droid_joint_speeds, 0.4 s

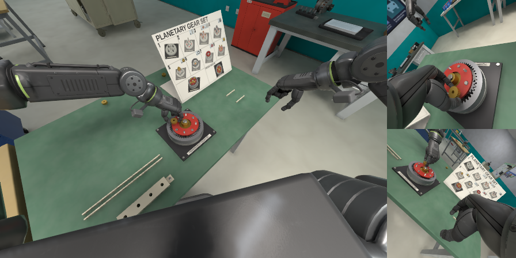R joints 124 106 -103 133 101 -74 -6, 352 -340 182, 1 0 -100, 82 58 1, 25, tips 12 13 105, 12 66 106, 5 36 62, -9 33 55, -18 33 50. L joints 105 30 -114 108 119 -39 -34, 430 -7 83, 0 2 -100, 9 100 2, 16, tips 13 -20 104, 12 -58 105, 6 -38 53, -9 -36 47, -18 -35 42. Torso joints 649. Base. Head -13 57. Camera 121 -16 486, 53 -12 -84, -22 -98 0

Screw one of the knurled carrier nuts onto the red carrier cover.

[0.00, -0.01, 0.01, 0.00, 0.01, -0.01, 0.01, 0.69, 0.000, 0.000, 0.000, 0.000, 0.000, 0.000, 0.000, 0.000, 0.000, 0.000, 0.000, 0.000, 0.000, 0.000, 0.000, 0.78, -0.49, -0.85, 0.33, -1.37, 0.81, 2.60, 0.80, 0.000, 0.000, 0.000, 0.000, 0.003, 0.000, 0.000, 0.000, 0.000, 0.000, 0.000, 0.000, 0.000, 0.000, 0.000, -0.004, 0.000, 0.000, 0.000, 0.00, 0.00]
